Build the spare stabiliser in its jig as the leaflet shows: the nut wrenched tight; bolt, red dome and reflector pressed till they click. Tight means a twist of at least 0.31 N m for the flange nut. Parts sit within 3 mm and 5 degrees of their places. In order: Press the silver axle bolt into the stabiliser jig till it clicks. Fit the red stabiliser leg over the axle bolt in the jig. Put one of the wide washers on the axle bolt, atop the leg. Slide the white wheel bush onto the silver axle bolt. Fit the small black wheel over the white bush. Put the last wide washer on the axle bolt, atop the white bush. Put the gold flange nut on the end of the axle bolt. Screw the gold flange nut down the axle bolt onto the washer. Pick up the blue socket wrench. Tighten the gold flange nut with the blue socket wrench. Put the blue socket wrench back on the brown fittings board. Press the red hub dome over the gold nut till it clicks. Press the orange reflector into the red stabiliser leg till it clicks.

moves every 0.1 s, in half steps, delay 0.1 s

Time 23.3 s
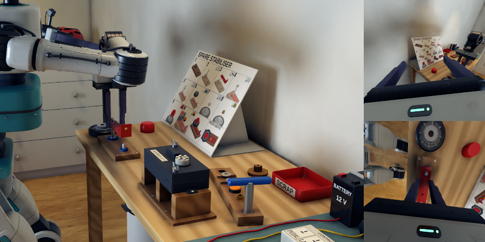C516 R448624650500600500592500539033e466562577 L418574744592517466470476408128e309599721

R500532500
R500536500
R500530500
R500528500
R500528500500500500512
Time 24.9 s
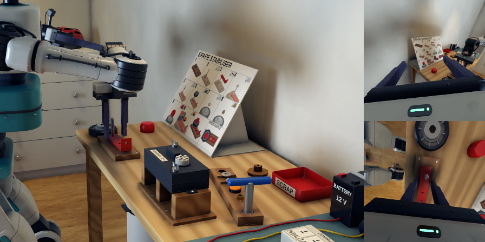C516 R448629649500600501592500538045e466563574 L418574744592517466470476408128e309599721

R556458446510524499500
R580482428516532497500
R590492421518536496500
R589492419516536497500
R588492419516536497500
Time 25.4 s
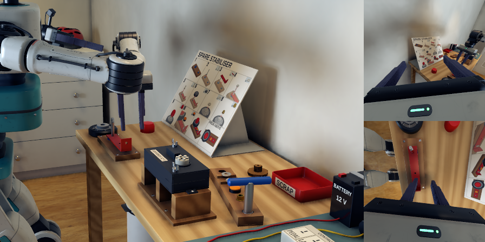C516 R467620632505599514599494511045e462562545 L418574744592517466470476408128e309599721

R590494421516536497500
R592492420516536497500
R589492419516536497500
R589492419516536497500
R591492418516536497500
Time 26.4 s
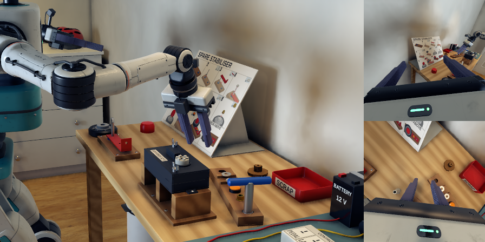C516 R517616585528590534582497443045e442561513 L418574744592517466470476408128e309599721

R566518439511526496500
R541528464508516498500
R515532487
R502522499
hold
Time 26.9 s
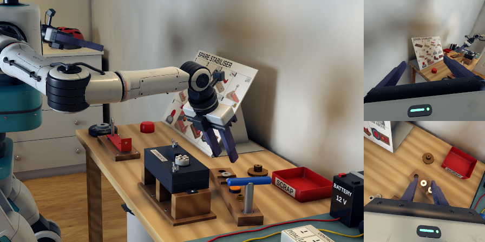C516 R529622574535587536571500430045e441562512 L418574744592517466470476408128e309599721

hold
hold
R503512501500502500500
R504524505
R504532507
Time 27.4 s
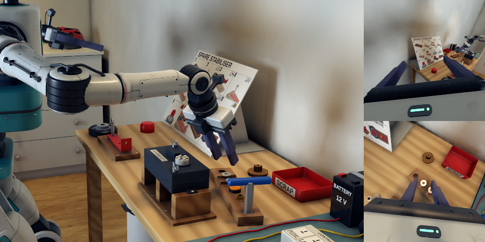C516 R529624574535587536571500429045e441563513 L418574744592517466470476408128e309599721

R506534506
R506532506
R504526505
R503514503
R500504500
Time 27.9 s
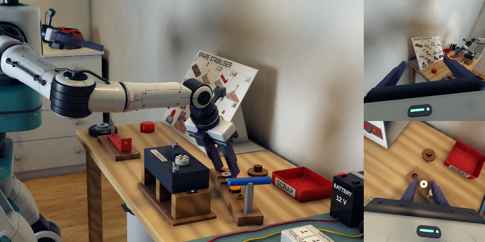C516 R531632576535587535571500429045e442566514 L418574744592517466470476408128e309599721

hold
R500500500500500500460
R500500500500500500460
R500500500500500500460
hold
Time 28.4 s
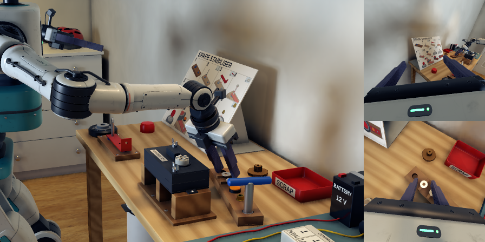C516 R531632576535587535571500429042e442566514 L418574744592517466470476408128e309599721

R500500500500500500469
hold
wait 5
R498482501
R497464503
R484450516500498500500
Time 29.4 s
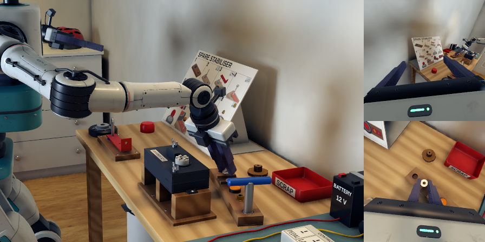C516 R530628576535587536571500429023e442565514 L418574744592517466470476408128e309599721

R466450532500496500500
R441462552500494500500
R423476569500492500500
R414482578501492502500
R412484579501492502500
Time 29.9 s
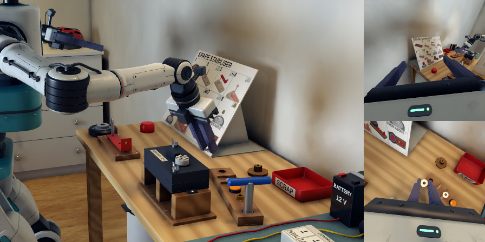C516 R516619589534586537574499433023e440562511 L418574744592517466470476408128e309599721

R411484581501492502500e508496506
R411484581501490502500e518496517
R412484579500490500500
R412486579500492500500
R412484581501492502500
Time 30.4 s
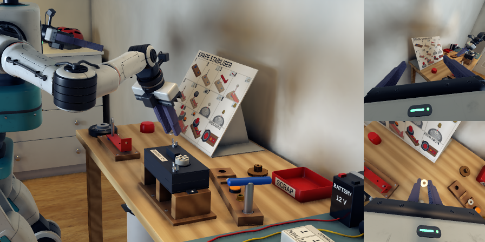C516 R491615612531586539579499439023e443562514 L418574744592517466470476408128e309599721

R412482581501490502500
R412482579500490500500
R412484579500492500500e547504575
R411484581501492502500e549500587
R414486578501492502500
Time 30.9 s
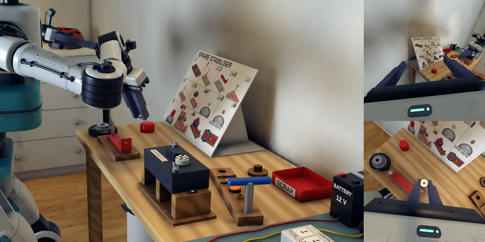C516 R465609637527587542584500446023e458564536 L418574744592517466470476408128e309599721

R423498569500492500500
R436514556500492500500
R462526533
R487530513
R497520503
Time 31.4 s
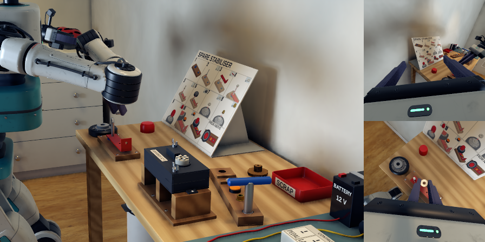C516 R451612650525587543587500450023e463567552 L418574744592517466470476408128e309599721

hold
hold
hold
R494502508
R485502519
R481504527
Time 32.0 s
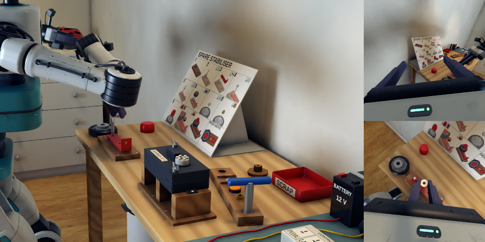C516 R450614650525587544587500450023e463569553 L418574744592517466470476408128e309599721

R479504528
R481504525
R485506519
R491510511
R497514505
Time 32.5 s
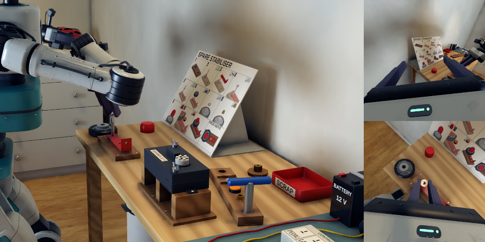C516 R445616658525587543587500450023e464571564 L418574744592517466470476408128e309599721

R499516503
R500514500
R499508498
hold
R500500500
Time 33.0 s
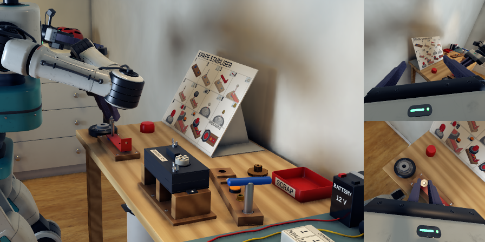C516 R445619658525587543587500450023e463573564 L418574744592517466470476408128e309599721

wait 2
R500500500
R500504500
R500510500
R500514500
R500516500
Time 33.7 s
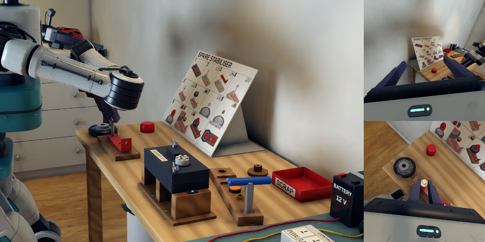C516 R445621658525587543587500450023e463574563 L418574744592517466470476408128e309599721

R500512500
R500506500
hold
hold
R502510499
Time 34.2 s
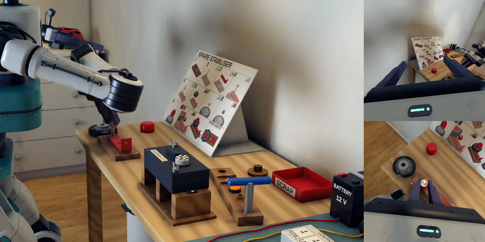C516 R445623658525587543587500450023e463575563 L418574744592517466470476408128e309599721

R500522500
R500532500
R500534500e496510493
R500530500
R500524500500500500514
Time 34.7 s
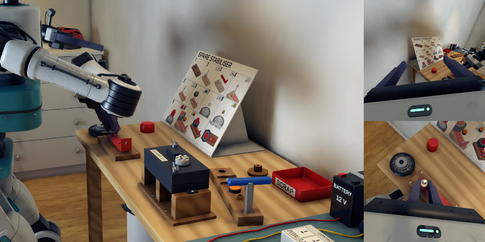C516 R445630658525587543587500450023e461578562 L418574744592517466470476408128e309599721

R500514500
hold
hold
hold
hold
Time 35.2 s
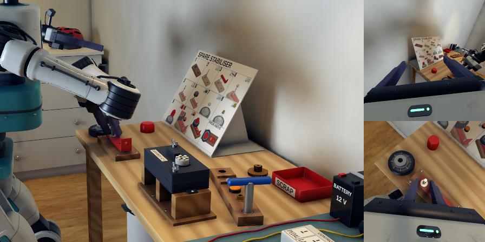C516 R445632658525587543587500450037e461579561 L418574744592517466470476408128e309599721

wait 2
R500482500
R500458500
R500434500
R503418495500500500497
R517428469498504501500
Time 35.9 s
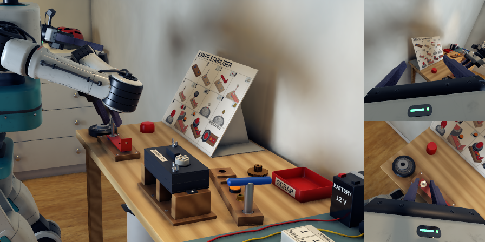C516 R445621658525587544587500450037e463575563 L418574744592517466470476408128e309599721

R535448440499508503500
R552476414499510503500
R559498397496512501500e472480374
R562508392496512501500e457478371
R563508394497512503500
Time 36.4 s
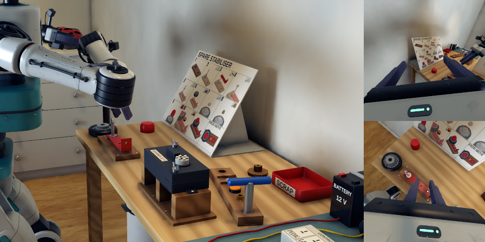C516 R457612636527588540582500443034e460567542 L418574744592517466470476408128e309599721

R564508391497512503500
R563508389496514501500
R564508391496514501500
R563508394496512501500
R555518404496510501500
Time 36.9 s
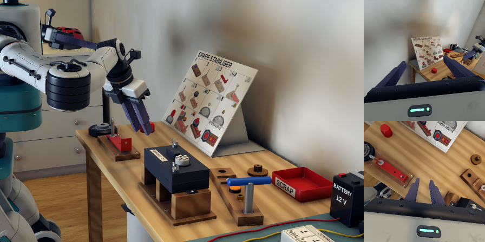C516 R474614606530589534575501434034e441561512 L418574744592517466470476408128e309599721

R545530423496510501500
R527536454
R511536482
R503522495
R500508500
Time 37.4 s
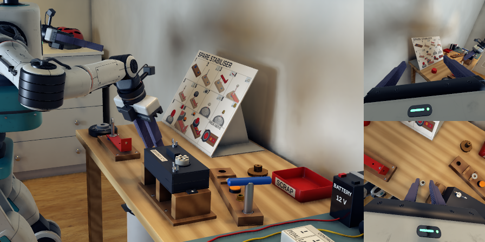C516 R482623592530590531571500430034e429559503 L418574744592517466470476408128e309599721

hold
R498500501
R500502500
R501514504
R500528506
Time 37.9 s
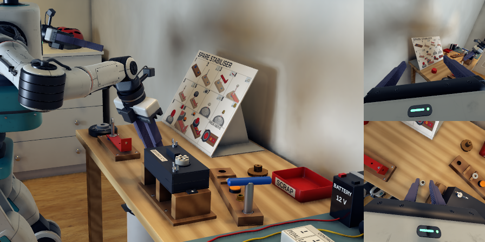C516 R482623592531590531571500430034e429559503 L418574744592517466470476408128e309599721

R502538508500502500500
R502542508
R504538505e509508508
R504528505e508502506
R501514504
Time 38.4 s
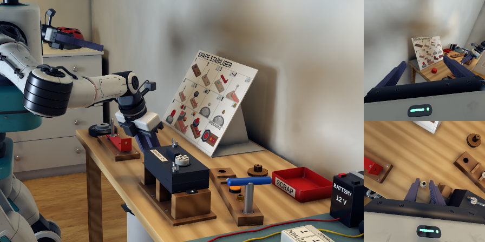C516 R483634594531590531571500429034e432562505 L418574744592517466470476408128e309599721

hold
R499502498
R499500498500500500466
R500500500
hold
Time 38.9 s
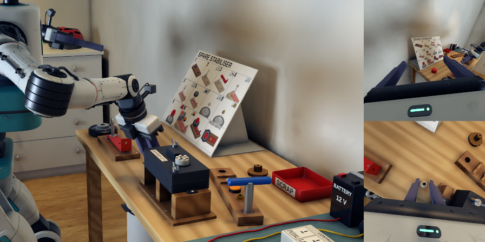C516 R483635594531590531571500429021e432562505 L418574744592517466470476408128e309599721

hold
hold
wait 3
R500482500
R499462503
R488448516
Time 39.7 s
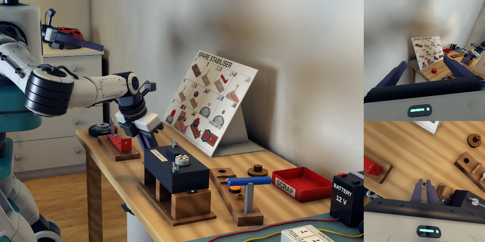C516 R483632594531590531571500429015e432562505 L418574744592517466470476408128e309599721

R476444537
R461448563
R447456584
R442460594
R441460597e580510592
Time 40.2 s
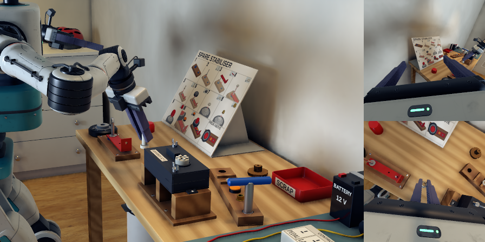C516 R471617613531590531571500429015e446564517 L418574744592517466470476408128e309599721

R441460597e578504612
R439460597e571498624
R439460597e560490634
R438462595e547484634
R444476587
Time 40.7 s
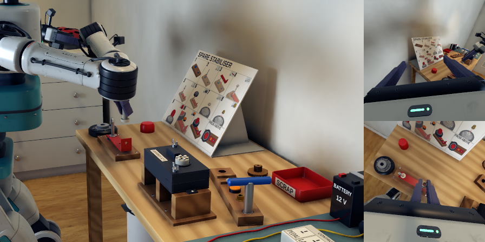C516 R455606640531590530570500429015e464562552 L418574744592517466470476408128e309599721

R452494574
R470514545
R489528518
R499520503
R500506500
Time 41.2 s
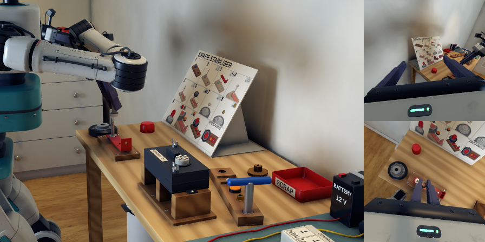C516 R448609650531590531570500429015e466564567 L418574744592517466470476408128e309599721

hold
hold
R496502514
R490504528
R488506535
R488506535
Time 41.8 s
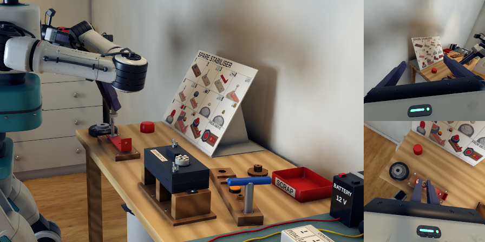C516 R447610655531590531571500429015e466564573 L418574744592517466470476408128e309599721

R493510523
R497516509
R501520502
R500518500
R500510500
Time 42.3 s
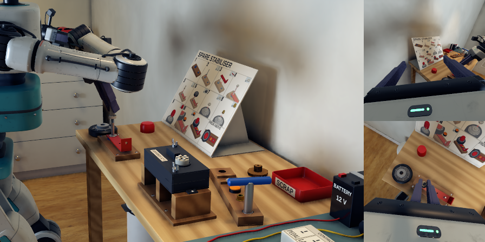C516 R446613659531590531571500429015e465566576 L418574744592517466470476408128e309599721

hold
hold
hold
R501504497503500503500
R503506495506500506500
R503508497
